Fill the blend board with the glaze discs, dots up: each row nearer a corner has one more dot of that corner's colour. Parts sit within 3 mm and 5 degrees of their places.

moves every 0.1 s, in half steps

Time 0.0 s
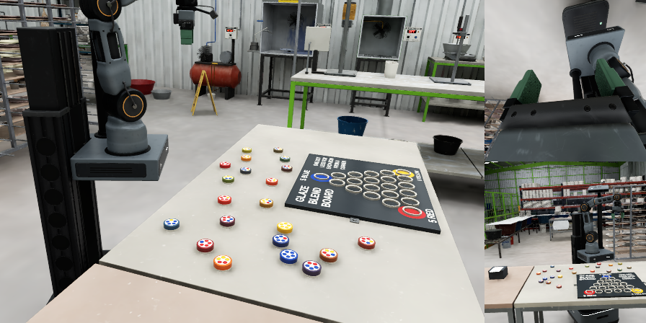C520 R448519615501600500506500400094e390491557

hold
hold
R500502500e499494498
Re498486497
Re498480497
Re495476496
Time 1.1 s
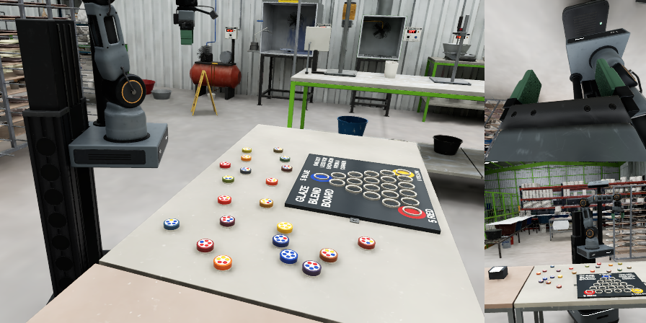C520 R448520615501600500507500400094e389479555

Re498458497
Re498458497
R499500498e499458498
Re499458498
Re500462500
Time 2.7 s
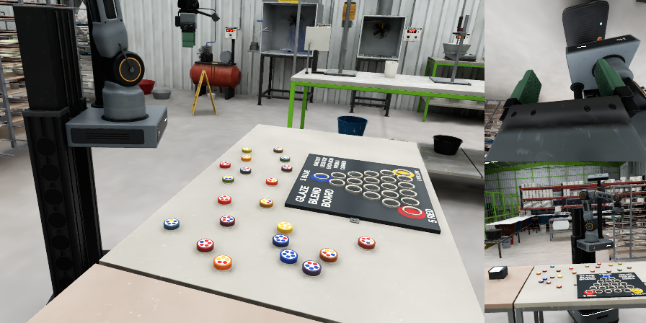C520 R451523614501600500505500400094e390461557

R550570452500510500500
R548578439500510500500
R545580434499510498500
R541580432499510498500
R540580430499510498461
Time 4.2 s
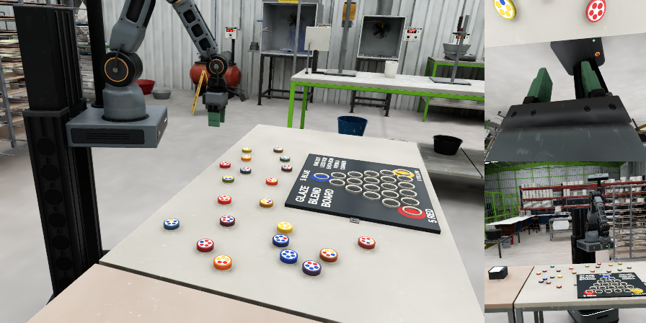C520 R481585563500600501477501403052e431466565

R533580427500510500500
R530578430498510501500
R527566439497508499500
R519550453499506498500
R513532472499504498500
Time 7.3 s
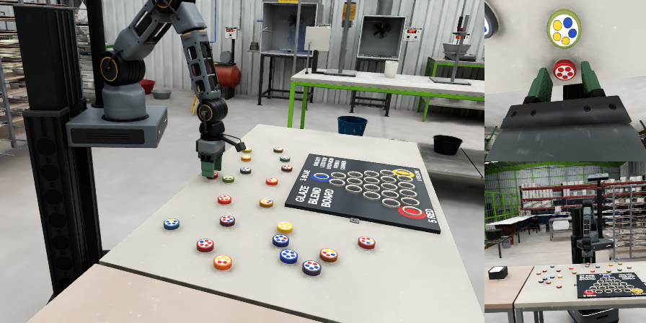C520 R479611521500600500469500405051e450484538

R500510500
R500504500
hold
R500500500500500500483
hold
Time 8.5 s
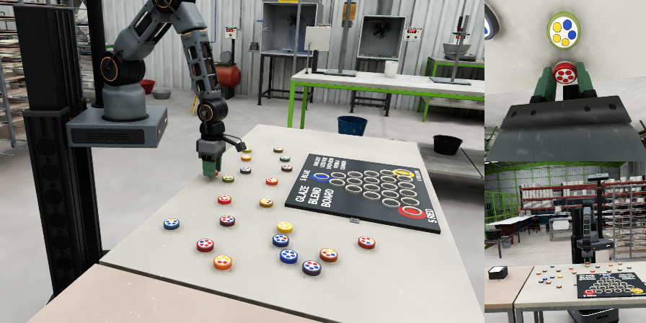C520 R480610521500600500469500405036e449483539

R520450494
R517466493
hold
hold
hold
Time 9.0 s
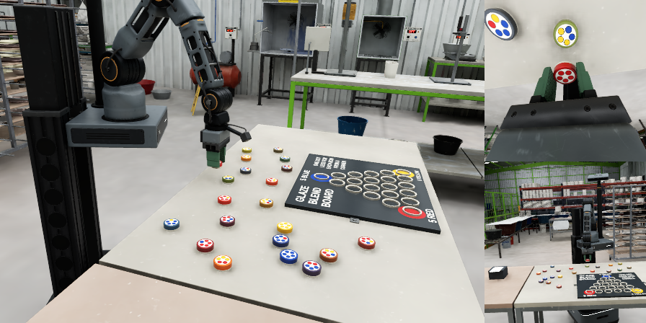C520 R482603520500600500469500405036e446480541

B502500498
B510500494
R500500500 B521500487
B533499480
R502500499 B542499473
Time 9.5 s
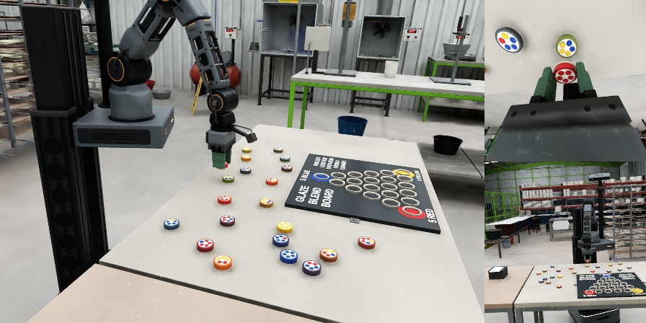C520 R488603517500600500466500406036e453480540

B551498468
B558498465
B565498462
R502500499500502500500 B569498460
B569497458
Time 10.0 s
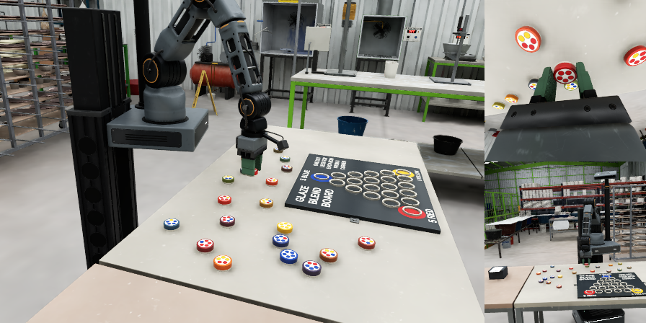C520 R512603504500600500454500411036e479480531

B569497457
B567497460
B564498463
B558498466
B551499471
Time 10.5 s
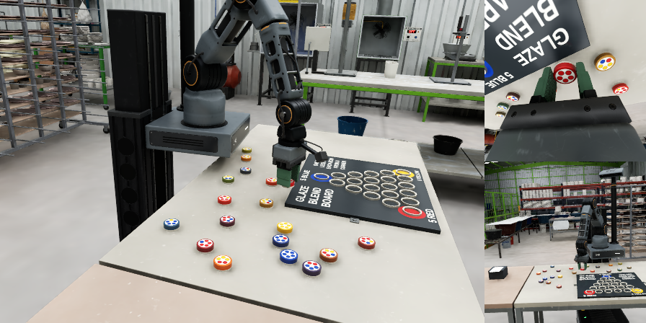C520 R534603488500600500442500418036e507480518

R498500501 B542499475
B532499481
B520499487
R498498501 B509500495
hold
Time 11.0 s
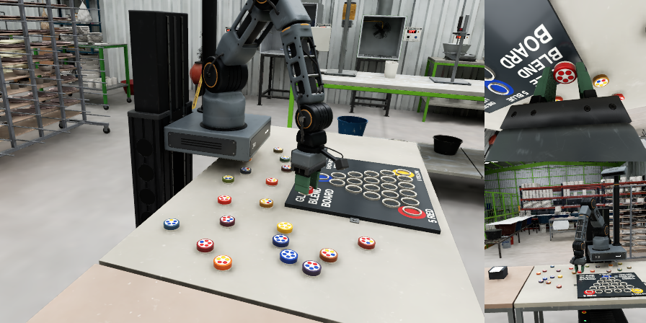C520 R546603478500600500436500423036e519480511

hold
hold
hold
R518494498500498500500
R542488494500494500500
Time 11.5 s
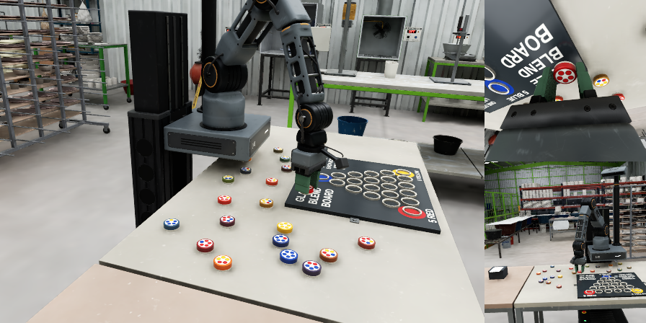C520 R547602478500600500437500422036e519480511

R573492490500488500500
R593498488500484500500
R608500486500484500500
R614500484500484500500
R616500483499482498500
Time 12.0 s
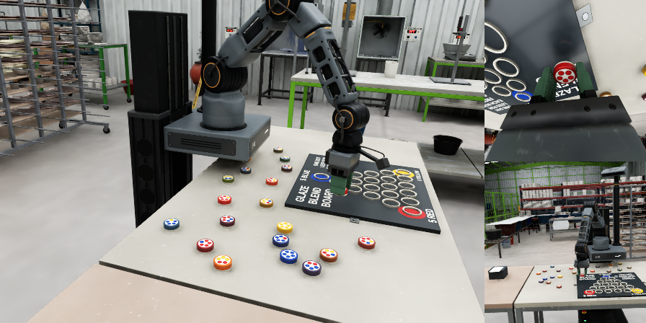C520 R571601475499600500447499415036e530487512

R615500486501482497500
R617500485501482497500
R615500486500482500500
R612502483500482500500
R604506486499484498500
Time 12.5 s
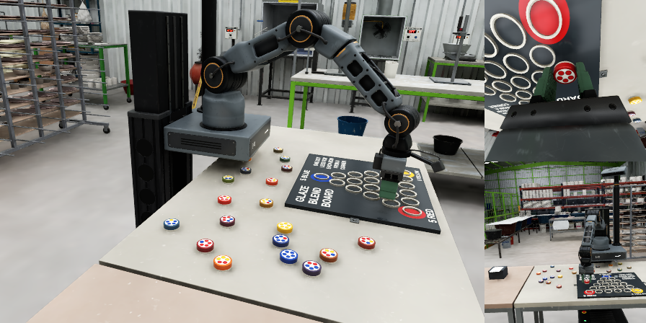C520 R601601471499600500462500408036e544504511

R583508488499488498500
R561510491499492498500
R534508494501494497500
R513508498
R502502499500500500500
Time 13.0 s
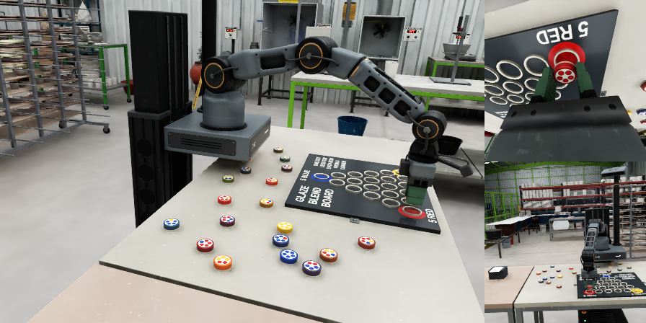C520 R615603469500600500469500405036e550518511

R499500498
hold
hold
R501512497
R501522494
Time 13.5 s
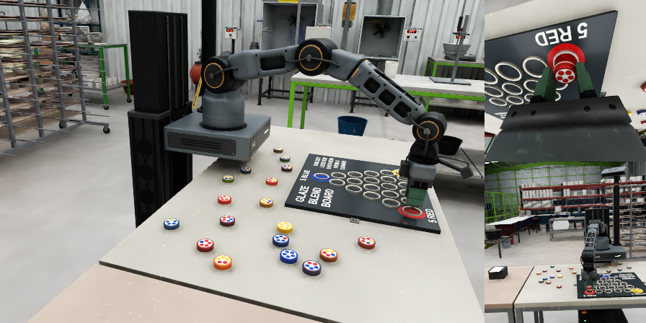C520 R615604469500600500468500405036e550519511

R499526496
R501520497
R500514500
R500510500500500500510
R500504500500500500507
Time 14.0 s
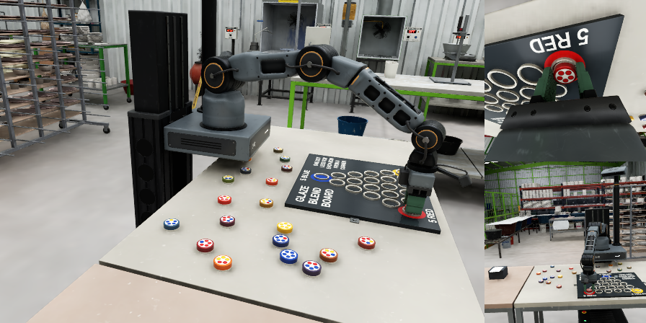C520 R615609468500600500468500405036e551523510

R500502500
hold
hold
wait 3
R498484497500500500509
R494470494
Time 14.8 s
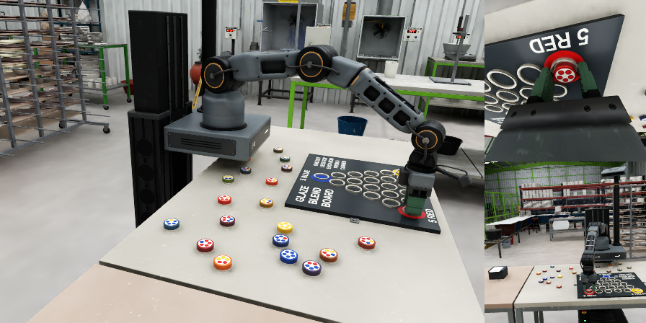C520 R615609468500600500468500405043e551523510

R481464482
R462474468
R443484447
R428494435
R421500428
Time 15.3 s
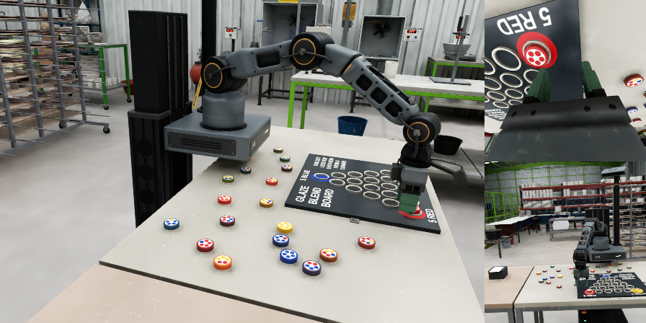C520 R603603458500600500468500405052e544515505

R421500428
R419500429
R419500429
R422504429
R427510433
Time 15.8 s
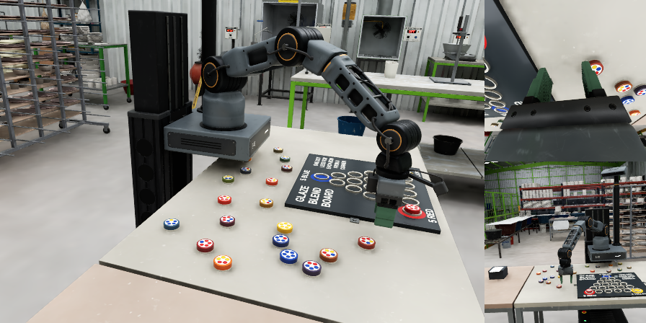C520 R582603439500600500468500405052e534513495

R441514448
R458516463
R477516479
R492514491
hold
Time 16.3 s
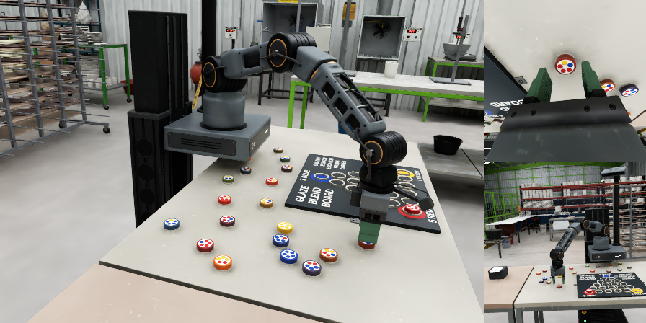C520 R573607430500600500468500405052e530516490

R500502500
hold
hold
R502512499
R502524499499500498491
R501528502
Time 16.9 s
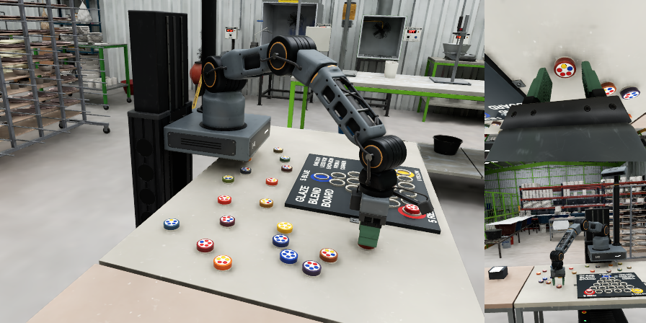C520 R573610430500600500468500405052e530518490

R499520503
R500512500
hold
R500500500
R498498501500500500483
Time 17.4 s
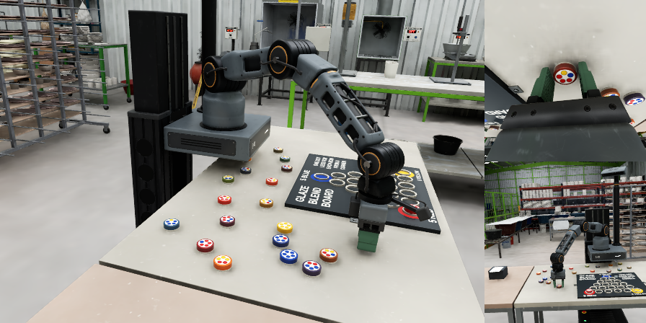C520 R573613430500600500468500405043e530520490

hold
R500500500
hold
hold
hold
R501484502
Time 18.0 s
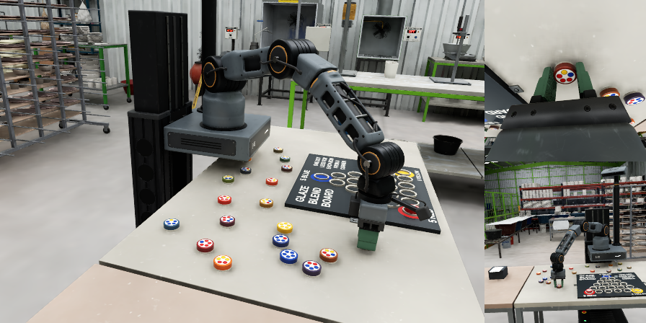C520 R573612430500600500468500405036e530520490

R506468508
R515456526
R527456544
R542462570
R552470588
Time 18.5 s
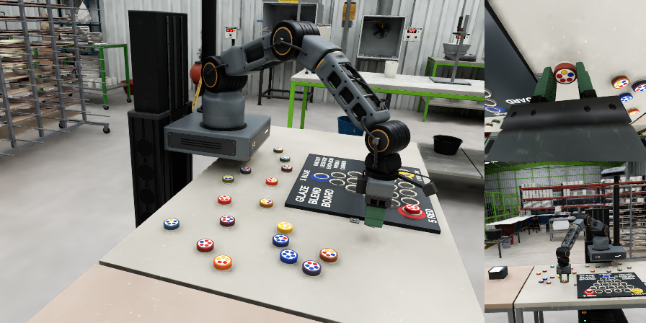C520 R579603442500600499468500405036e532509495

R557482599
R559492600
R559500600
R559500600
R558500601
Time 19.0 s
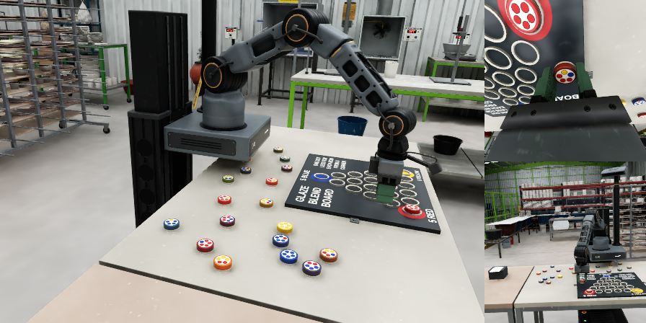C520 R595601468500600499468499405036e540502508

R559500600
R557504599
R554506592
R542508573
R530512552
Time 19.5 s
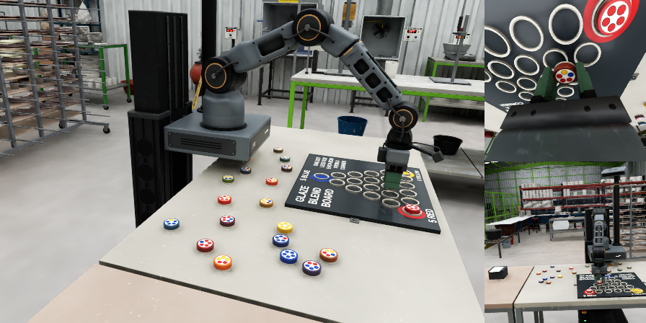C520 R608602491500600499468499405036e547501520

R516512528
R508508512
R503504501500498500500
hold
R500500500
hold
